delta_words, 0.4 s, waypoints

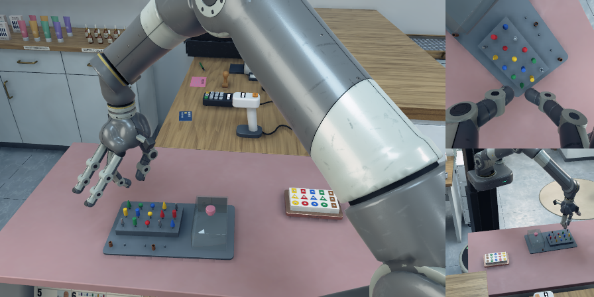R -215 548 709, 0 100 0, -73 0 -69, 15, tips 0 -20 176, 30 125 157, 0 18 178, -30 125 157. Base. Camera 697, 1 55 84, 100 -1 0

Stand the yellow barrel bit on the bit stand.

R left 15 down 9 near 6 tipnear 1 tipleft 1 close 1t500500500i500500500m500500500r500500500 B500500500
